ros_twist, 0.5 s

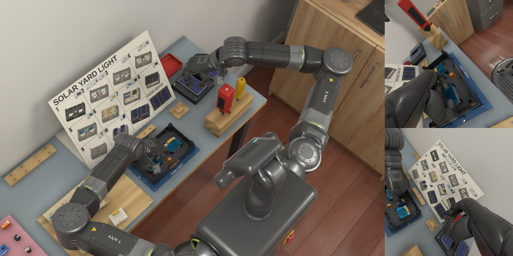R 447 -281 1045, -1 0 -100, 91 42 -1, 13, tips 15 33 125, 24 61 126, 6 61 125, -10 40 66, -21 40 59. L 409 -43 854, 0 12 -99, 0 99 12, 14, tips 17 -26 107, 17 -66 108, 6 -43 65, -10 -40 58, -21 -40 53. Base. Camera -116 462 2347, 30 -41 -86, -73 -68 6

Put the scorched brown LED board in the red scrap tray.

right_twist: {linear: {x: -0.007, y: 0.098, z: -0.049}, angular: {x: 0.00, y: -0.01, z: -0.20}}
right_gripper: {position: 0.014}
right_thumb: {thumb_x: 0.000, thumb_y: 0.000, thumb_z: 0.000}
right_index: {index_x: 0.000, index_y: 0.000, index_z: 0.000}
right_middle: {middle_x: 0.000, middle_y: 0.000, middle_z: 0.000}
right_ring: {ring_x: 0.000, ring_y: 0.000, ring_z: 0.000}
right_little: {little_x: 0.000, little_y: 0.000, little_z: 0.000}
left_twist: {linear: {x: 0.028, y: 0.062, z: 0.111}, angular: {x: 0.00, y: 0.00, z: 0.00}}
left_gripper: {position: 0.000}
left_thumb: {thumb_x: 0.000, thumb_y: 0.000, thumb_z: 0.000}
left_index: {index_x: 0.000, index_y: 0.000, index_z: 0.000}
left_middle: {middle_x: 0.000, middle_y: -0.004, middle_z: -0.002}
left_ring: {ring_x: 0.001, ring_y: -0.005, ring_z: -0.004}
left_little: {little_x: 0.000, little_y: 0.000, little_z: 0.000}
cmd_vel: {linear: {x: 0.000, y: 0.000}, angular: {z: 0.000}}
